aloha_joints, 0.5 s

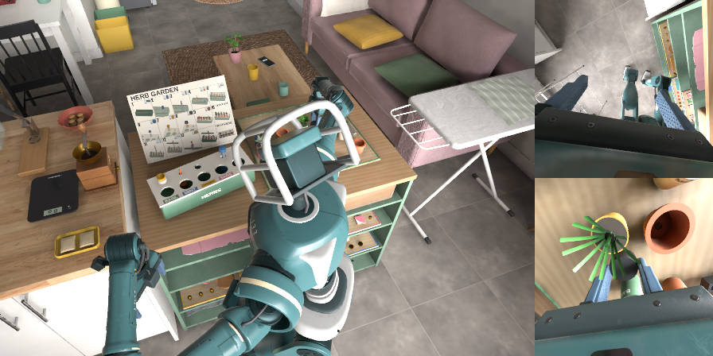R joints 62 99 -103 42 -52 68 78, 140 -792 62, 4 3 -100, -60 80 0, 43. L joints 113 64 -87 124 -68 103 -117, 340 250 295, 0 0 -100, 0 -100 0, 110. Torso joints 391. Base. Camera -82 537 1174, 22 -63 -75, -95 -31 -2
[1.972, 1.120, -1.524, 2.167, -1.189, 1.804, -2.046, 1.00, 1.089, 1.720, -1.803, 0.735, -0.910, 1.188, 1.354, 0.39, 0.391, 0.000, 0.000, 0.000]

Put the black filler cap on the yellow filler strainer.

[1.972, 1.120, -1.524, 2.166, -1.190, 1.803, -2.046, 1.00, 1.086, 1.898, -1.290, 1.004, -1.294, 1.504, 1.501, 0.33, 0.391, 0.000, 0.000, 0.000]
